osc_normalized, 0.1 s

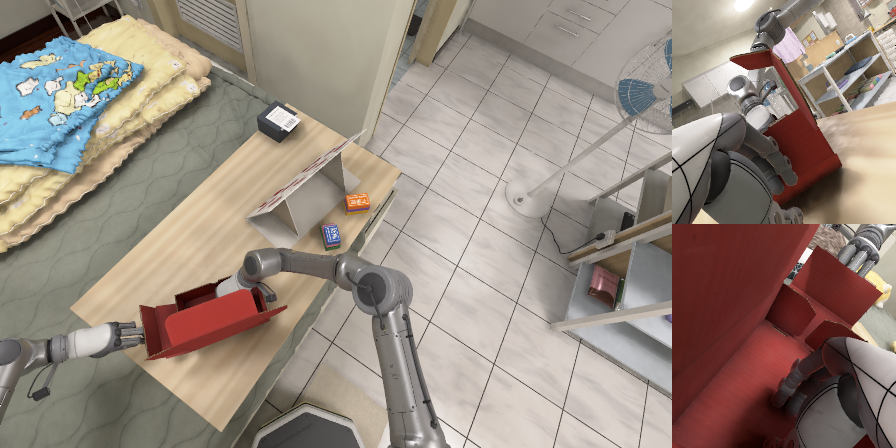R 657 -46 130, -5 0 -100, 8 100 0, 29, tips 15 28 133, 25 72 135, 7 72 134, -11 44 70. L 661 215 187, -8 -46 -89, 7 88 -46, 21, tips 16 -32 133, 25 -69 135, 7 -70 135, -10 -43 71. Base. Camera 397 -134 1140, 33 -28 -90, -45 -88 11

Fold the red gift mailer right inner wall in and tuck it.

[0.000, 0.000, 0.000, 0.000, 0.000, 0.000, 0.35, 0.000, 0.000, 0.000, 0.000, 0.000, 0.000, 0.000, 0.000, 0.000, 0.000, 0.000, 0.000, -0.001, -0.046, 0.009, -0.080, 0.006, 0.000, 0.67, -0.003, 0.082, 0.024, 0.002, -0.051, 0.010, 0.002, -0.050, 0.016, 0.004, 0.007, 0.023, 0.000, 0.000, 0.000]
